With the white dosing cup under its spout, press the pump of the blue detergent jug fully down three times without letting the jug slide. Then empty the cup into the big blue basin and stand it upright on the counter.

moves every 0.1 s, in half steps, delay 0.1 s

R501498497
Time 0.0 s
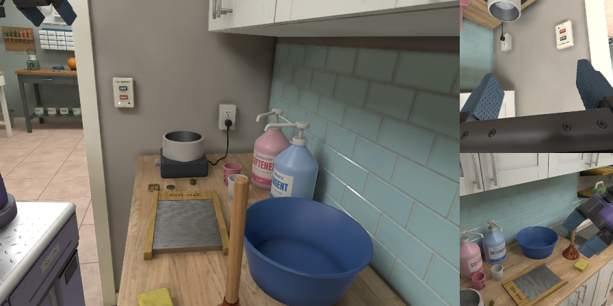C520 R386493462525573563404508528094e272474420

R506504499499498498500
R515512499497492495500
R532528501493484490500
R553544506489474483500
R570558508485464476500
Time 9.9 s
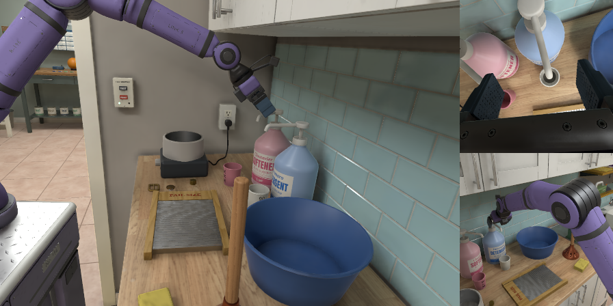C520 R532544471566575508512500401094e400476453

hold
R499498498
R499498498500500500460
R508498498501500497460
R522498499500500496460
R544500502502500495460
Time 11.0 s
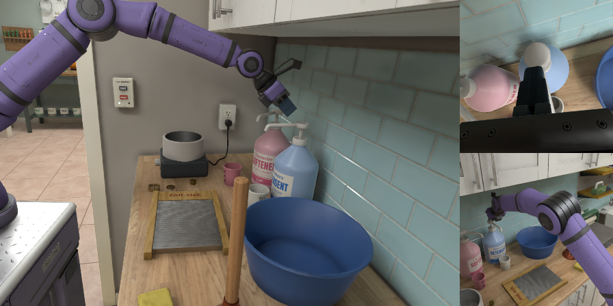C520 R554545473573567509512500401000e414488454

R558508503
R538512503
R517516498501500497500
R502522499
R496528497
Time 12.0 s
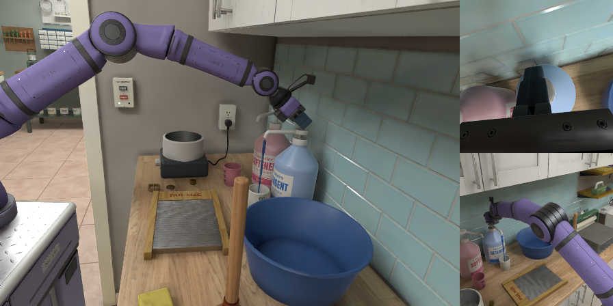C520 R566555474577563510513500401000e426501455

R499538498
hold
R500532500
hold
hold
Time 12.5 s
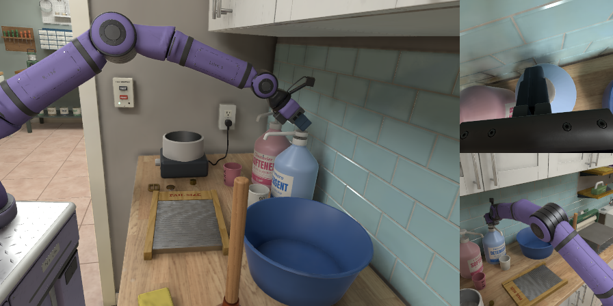C520 R566556474577563510513500401000e427501455

hold
hold
R499542498
R499546498
R500530500
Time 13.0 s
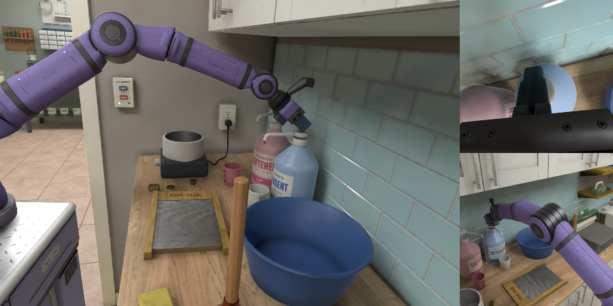C520 R566557474578562510513500401000e427502455

R500514500
R500490500
R499474498
R499470498
R499472498
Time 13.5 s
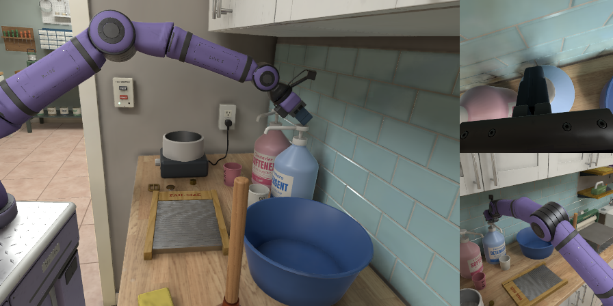C520 R566550474577563510512500401000e426500455

R499482498
hold
R496506497
R496524497
R497536499
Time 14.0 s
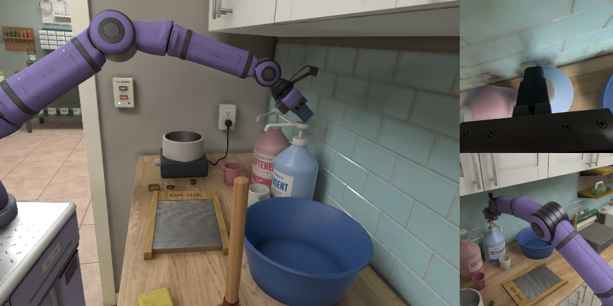C520 R566549475576564510512500401000e426500455

R497548499
R499558498
R498562496
R499558498
R499548498
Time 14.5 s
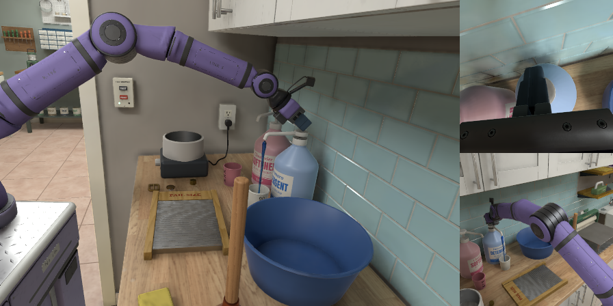C520 R566556474577563510513500401000e427501455

R499530498
R500514500
R502490499
R501474497
R501470497
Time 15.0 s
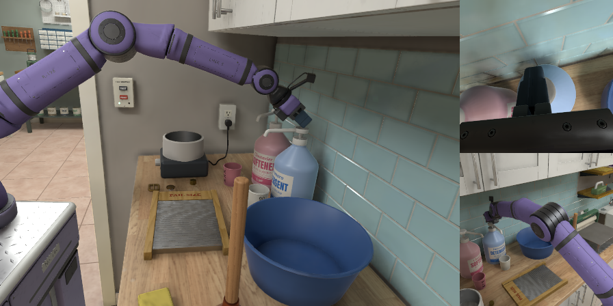C520 R566552475577563510513500401000e426501455

R499472498
R499482498
hold
R496506497
R496524497
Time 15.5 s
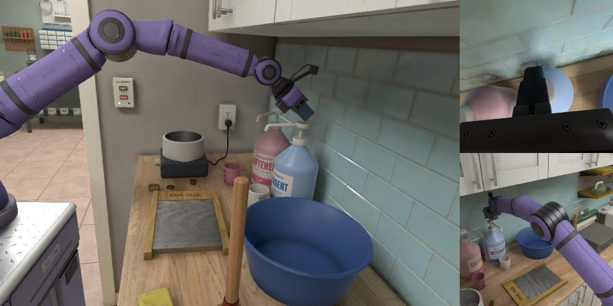C520 R566548475576564510512500401000e426500454

R496536497
R496548497
R499558498
R499562498
R499558498
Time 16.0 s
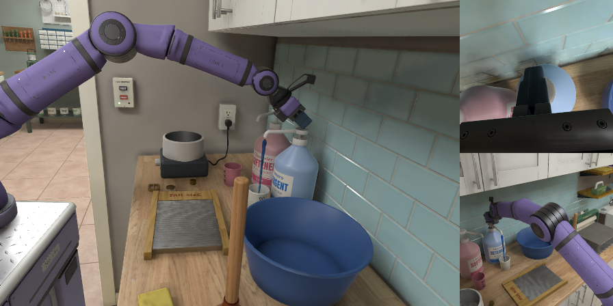C520 R566555475577563510513500401000e426501455

R499548498
R499530498
R502514499
R504490498
R501474497
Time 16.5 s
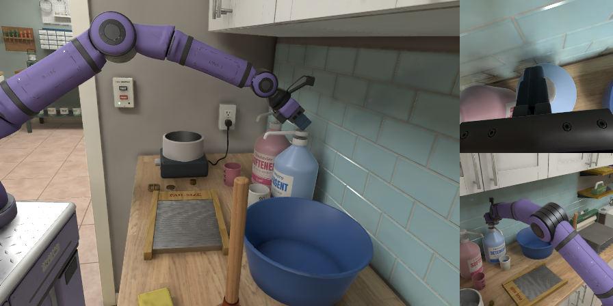C520 R566554475577563510513500401000e426501455

R499470498
R499470498
R499482498
R498488496
hold
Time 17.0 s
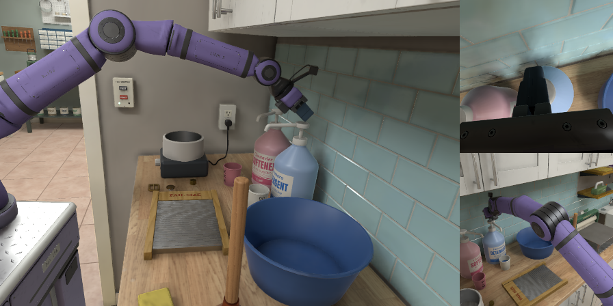C520 R566548475576564510512500401000e426500454

hold
R482492496500500500540
R462488493500500500540
R436482491501500502540
R416486488499500507540
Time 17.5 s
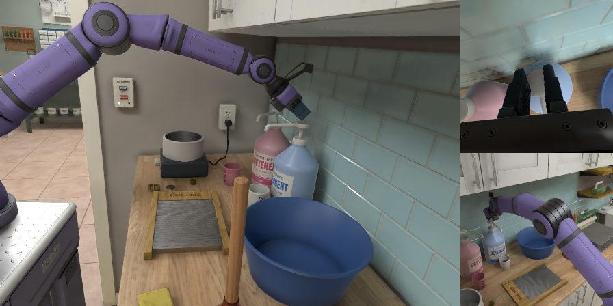C520 R561546474576565510513500401031e422496454

R401486484498500510540
R397490485499500512534
R401498484498500513500
R409508482498500513500
R424526484498498513500
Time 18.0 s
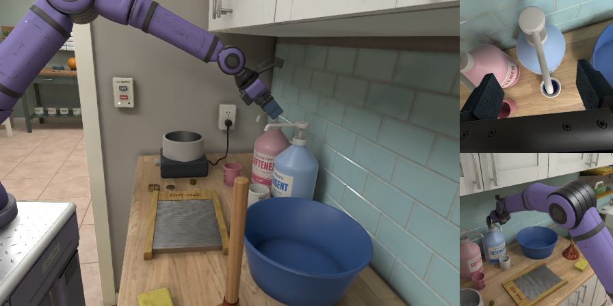C520 R535545471570571509513500401094e404478452

R442546485498496513500
R464570487497494511500
R479582486498494510500
R487596489498492510500
R493600488498492510500
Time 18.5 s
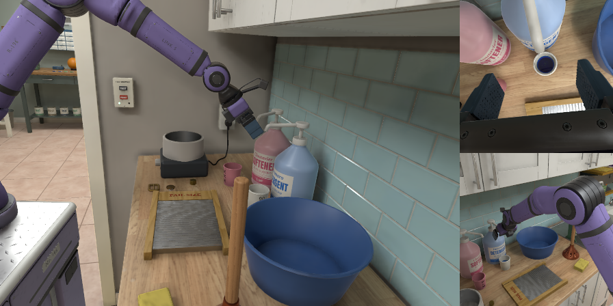C520 R524562468562578511517500401094e400475449

R493602486498492510500
R493600488500492509500
R494600489500492509500
R499596489498492508500
R509578495
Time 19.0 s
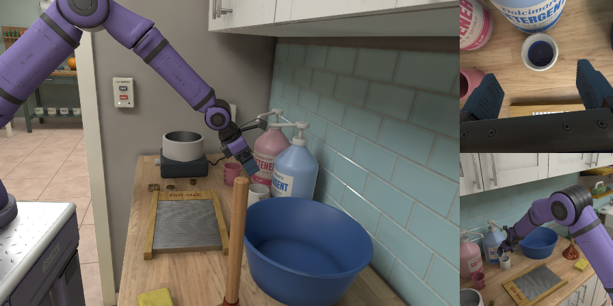C520 R523591465554583514525500403094e414484444

R518558500499498503500
R512530501
R504508498
R499496498
hold
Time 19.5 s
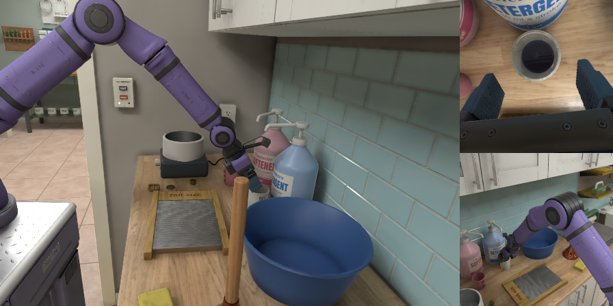C520 R526603465552584514526500404094e423492443

R499498498
R504506500
R513518502
R521532505
R526542507
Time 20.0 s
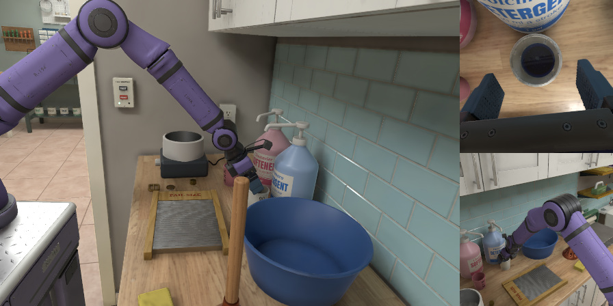C520 R528606466552585514526500404094e425494444

R525544505
R525540505
R521532505502500499500
R515528503
R512518501
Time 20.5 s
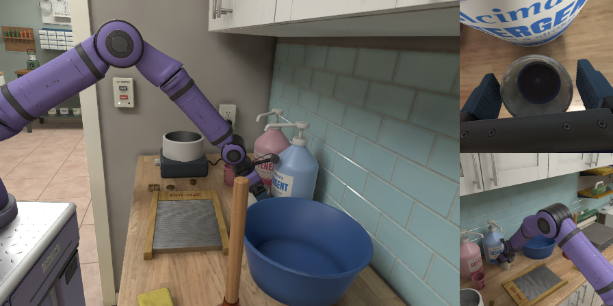C520 R535617468552584514526500403094e433504445

R505510502
hold
hold
hold
R499498498500500500466
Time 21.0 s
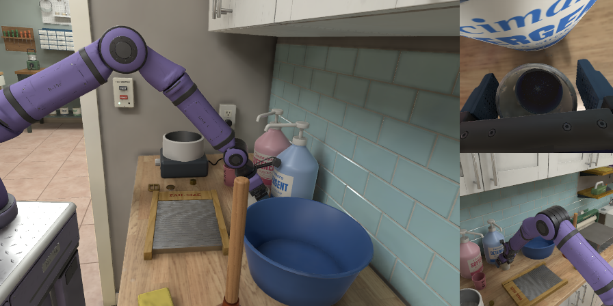C520 R537619468552584514526500404094e435508445

hold
hold
hold
hold
R496492497
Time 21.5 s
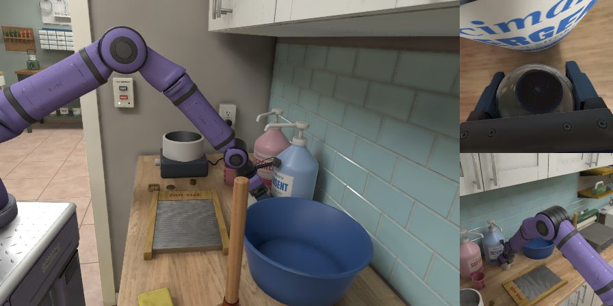C520 R537620468552584514526500404069e435508446

R493484495
R488468490
R482452487
R477438483498498501500
R473428478497498504500
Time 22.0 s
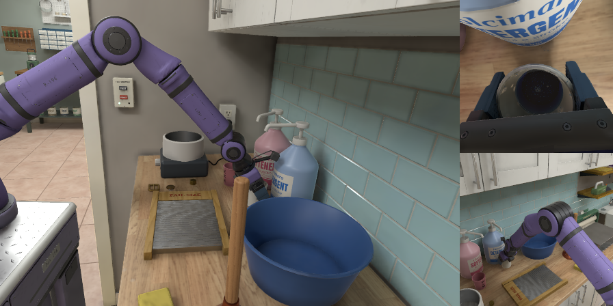C520 R534612466552584514526500404069e432503444

R477424469497498504500
R486426460496496505500
R498432449495494507500
R506434438493492508500
R513440427491490509500
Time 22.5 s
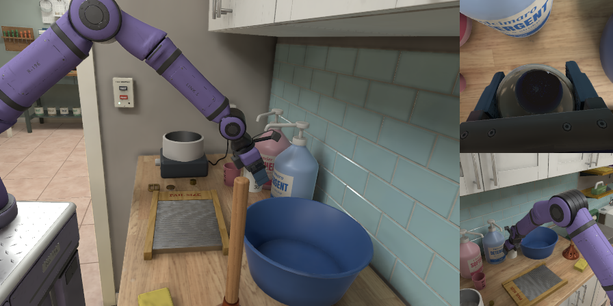C520 R530593456547587513530497405069e423490439

R521446421491488509500e503494467
R525456414490488512500e512504467
R523470411489488513500
R522482405487486514500
R519492404485484515500
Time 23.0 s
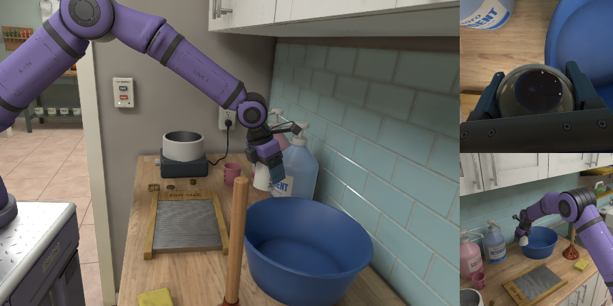C520 R536582434536593508542492409069e424489429

R520502401485484515500
R519506399486484516500
R518508398486484516500
R518506398485484515500
R517504405485486515500
